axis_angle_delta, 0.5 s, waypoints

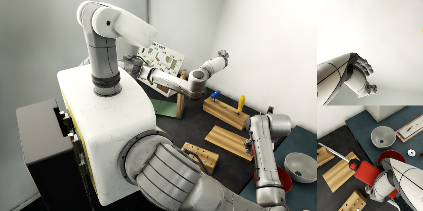R 620 -44 946, -26 67 -69, 60 -45 -67, 0, tips 17 39 130, 23 57 131, 5 48 130, -11 57 129. L 715 335 1165, 54 83 -16, -79 43 -43, 36, tips 14 -25 134, 25 -77 135, 6 -77 135, -11 -77 131. Base. Camera -80 -499 1736, 39 69 -61, 87 -49 0

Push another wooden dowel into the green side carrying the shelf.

right position: -0.1 0.1 0.1; rotation: -0.75 -0.66 -0.01 0.3; thumb: -0.7 2.1 -0.7; index: -0.1 -1.3 -0.5; middle: 0.0 0.1 0.1; ring: 0.0 -0.2 -0.1
left position: -0.1 0.2 0.0; rotation: -0.96 -0.25 -0.13 0.1; gripper: 3.6; thumb: 0.0 0.0 0.0; index: 0.0 0.0 0.0; middle: 0.0 0.1 0.0
base: 0.7 -2.3 0.8
